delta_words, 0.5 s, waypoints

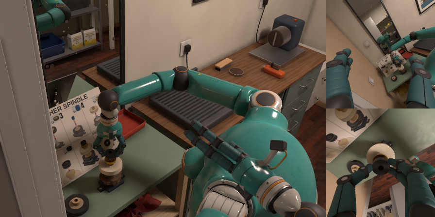R -143 916 958, 0 100 -1, 97 1 25, 30, tips 0 -25 145, 12 23 146, -12 22 146. L 134 469 540, -53 1 85, 68 61 41, 126, tips 0 75 145, 12 -74 147, -12 -74 147. Base. Camera 1085, 4 59 81, 100 -6 0

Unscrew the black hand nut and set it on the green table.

R up 6 close 15t500512497i500490497m500493498 L right 0 B500500500
